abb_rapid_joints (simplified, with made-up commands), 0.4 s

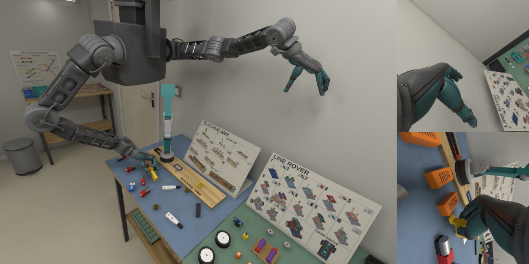R joints -22 45 -59 106 -70 -31 38, 211 -140 887, 61 -21 -76, 33 94 0, 10, tips 15 34 124, 24 60 125, 6 60 125, -10 41 57. L joints 95 -7 -63 27 34 -73 28, 790 54 1452, 14 25 -96, -99 2 -14, 96, tips 15 12 123, 21 -106 124, 4 -106 125, -13 -107 122. Torso joints 624. Base. Camera 771 -719 1591, -40 78 -47, 86 50 10
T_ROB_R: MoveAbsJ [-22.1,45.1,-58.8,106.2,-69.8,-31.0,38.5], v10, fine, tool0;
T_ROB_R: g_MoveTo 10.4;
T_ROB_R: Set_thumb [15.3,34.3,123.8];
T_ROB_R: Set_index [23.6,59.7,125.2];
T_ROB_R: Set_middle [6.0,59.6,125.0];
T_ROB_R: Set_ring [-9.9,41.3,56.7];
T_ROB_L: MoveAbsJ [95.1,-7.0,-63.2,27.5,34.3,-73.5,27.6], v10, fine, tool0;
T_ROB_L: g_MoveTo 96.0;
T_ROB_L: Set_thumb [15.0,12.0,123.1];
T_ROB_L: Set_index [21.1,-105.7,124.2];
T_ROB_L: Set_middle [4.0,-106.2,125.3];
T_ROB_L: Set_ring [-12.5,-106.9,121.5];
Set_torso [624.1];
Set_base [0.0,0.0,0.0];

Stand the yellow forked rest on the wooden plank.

T_ROB_R: MoveAbsJ [-5.0,55.7,-69.2,115.3,-25.8,-27.3,24.0], v200, fine, tool0;
T_ROB_R: g_MoveTo 0.0;
T_ROB_R: Set_thumb [18.2,57.4,114.2];
T_ROB_R: Set_index [21.6,47.3,120.4];
T_ROB_R: Set_middle [5.3,48.3,119.5];
T_ROB_R: Set_ring [-9.8,41.3,56.4];
T_ROB_L: MoveAbsJ [95.2,-7.1,-63.1,27.4,34.3,-73.6,27.5], v10, fine, tool0;
T_ROB_L: Set_thumb [15.0,11.9,123.1];
T_ROB_L: Set_index [21.1,-105.6,124.2];
Set_torso [622.5];
